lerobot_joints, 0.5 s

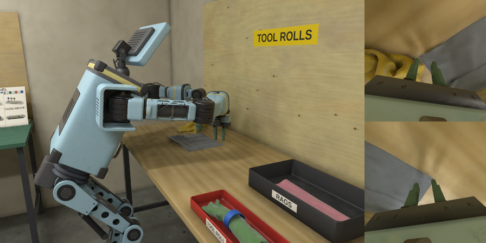R joints 114 17 -86 70 83 -90 8, 609 -92 38, 0 0 -100, 70 -71 0, 31. L joints 114 25 -86 75 84 -90 6, 604 147 36, -1 0 -100, -69 -72 1, 31. Torso joints 353. Base. Camera -137 -1403 501, 37 90 -24, 92 -38 -2
{"right_j1.pos": 114.2, "right_j2.pos": 16.8, "right_j3.pos": -85.5, "right_j4.pos": 69.8, "right_j5.pos": 83.1, "right_j6.pos": -89.8, "right_j7.pos": 8.1, "right_grip.pos": 28, "left_j1.pos": 114.3, "left_j2.pos": 24.9, "left_j3.pos": -86.3, "left_j4.pos": 75.4, "left_j5.pos": 84.4, "left_j6.pos": -89.5, "left_j7.pos": 6.3, "left_grip.pos": 28, "t1.pos": 353.1, "forward.pos": 0.0, "left.pos": 0.0, "turn_left.pos": 0.0}

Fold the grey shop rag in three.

{"right_j1.pos": 113.1, "right_j2.pos": 17.1, "right_j3.pos": -85.8, "right_j4.pos": 70.0, "right_j5.pos": 82.3, "right_j6.pos": -88.9, "right_j7.pos": 7.9, "right_grip.pos": 28, "left_j1.pos": 113.3, "left_j2.pos": 24.5, "left_j3.pos": -86.5, "left_j4.pos": 74.9, "left_j5.pos": 83.6, "left_j6.pos": -88.6, "left_j7.pos": 6.2, "left_grip.pos": 28, "t1.pos": 353.1, "forward.pos": 0.0, "left.pos": -0.1, "turn_left.pos": 0.0}
